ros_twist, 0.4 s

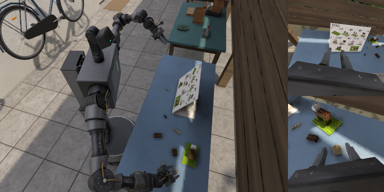R 529 -499 52, 64 40 -65, 53 -85 0, 59. L 493 433 390, 72 -38 -57, -47 -88 0, 30. Base. Camera 343 -764 1170, -2 62 -79, 100 3 0

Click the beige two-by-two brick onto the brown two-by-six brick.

right_twist: {linear: {x: 0.006, y: 0.004, z: -0.013}, angular: {x: 0.00, y: 0.00, z: 0.00}}
right_gripper: {position: 0.059}
left_twist: {linear: {x: 0.000, y: 0.000, z: 0.000}, angular: {x: 0.00, y: 0.00, z: 0.00}}
left_gripper: {position: 0.030}
cmd_vel: {linear: {x: 0.000, y: 0.000}, angular: {z: 0.000}}
